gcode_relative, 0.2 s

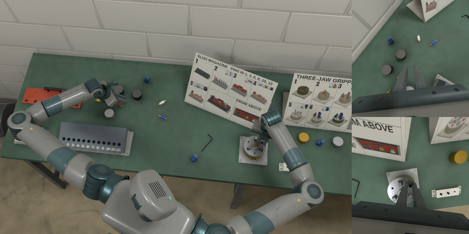R 648 -233 88, 0 -1 -100, 5 -100 1, 15. L 533 474 121, 36 -21 -91, -50 -86 0, 19. Base. Camera -92 -252 1846, 35 23 -91, 46 -89 -5

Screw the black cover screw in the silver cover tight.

T1 G91 G1 X0.0 Y-0.3 Z0.7 A0.3 B0.3 C24.0 S14.9
